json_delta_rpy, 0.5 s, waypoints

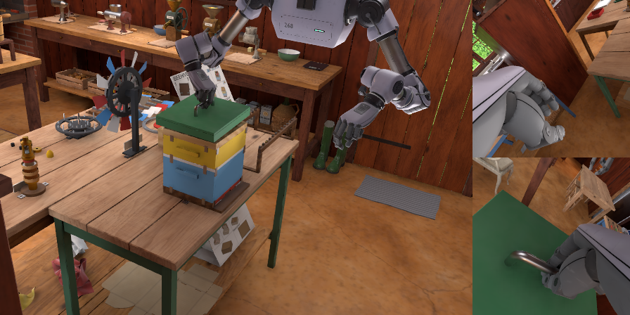R 331 -267 361, -1 -8 -100, 16 98 -8, 0, tips 15 41 123, 21 51 125, 5 47 123, -12 43 55, -28 40 51. L 431 302 407, 9 -6 -99, -87 48 -10, 24, tips 15 -27 124, 22 -67 125, 5 -66 125, -11 -40 66, -27 -38 60. Base. Camera 1687 558 962, -80 -39 -46, -48 87 8

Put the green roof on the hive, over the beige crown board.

{"right": {"position": {"x": 0.6, "y": -2.0, "z": 2.6}, "rotation": {"roll": 0.0, "pitch": -0.1, "yaw": 0.0}, "thumb": {"thumb_x": 4.0, "thumb_y": 16.0, "thumb_z": -7.0}, "index": {"index_x": -0.9, "index_y": -11.4, "index_z": -4.7}, "middle": {"middle_x": 0.0, "middle_y": -3.6, "middle_z": -1.9}, "ring": {"ring_x": 0.1, "ring_y": 0.0, "ring_z": -0.1}, "little": {"little_x": 0.2, "little_y": 0.1, "little_z": 0.0}}, "left": {"position": {"x": 0.3, "y": -1.7, "z": -0.4}, "rotation": {"roll": 0.0, "pitch": 0.1, "yaw": 0.0}, "thumb": {"thumb_x": 0.1, "thumb_y": -0.4, "thumb_z": 0.3}, "index": {"index_x": -0.1, "index_y": -0.1, "index_z": 0.0}, "middle": {"middle_x": 0.0, "middle_y": 0.3, "middle_z": 0.0}, "ring": {"ring_x": -0.3, "ring_y": 0.5, "ring_z": 0.1}, "little": {"little_x": -0.3, "little_y": 0.2, "little_z": -0.4}}, "base": {"forward": -6.9, "left": 9.5, "turn_left": 1.2}}
